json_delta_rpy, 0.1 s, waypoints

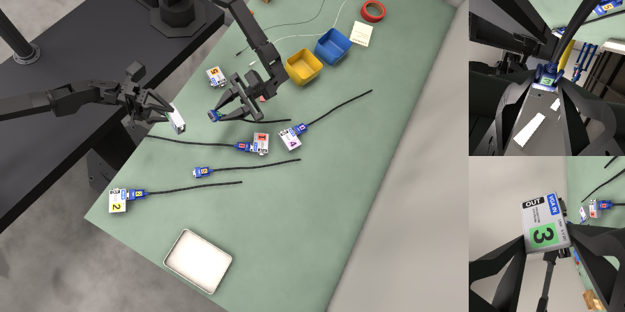R 403 89 242, 90 43 -9, -8 -4 -100, 49. L 483 197 179, -35 -91 -22, 94 -35 -8, 30. Camera 732 -132 992, -16 30 -94, 78 63 7

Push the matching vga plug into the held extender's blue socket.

{"right": {"position": {"x": -4.2, "y": 13.7, "z": 39.3}, "rotation": {"roll": 18.9, "pitch": -4.8, "yaw": -4.1}, "grip": 0.60}, "left": {"position": {"x": -9.0, "y": -17.5, "z": 21.5}, "rotation": {"roll": -13.8, "pitch": 2.6, "yaw": -0.6}, "grip": 0.30}}
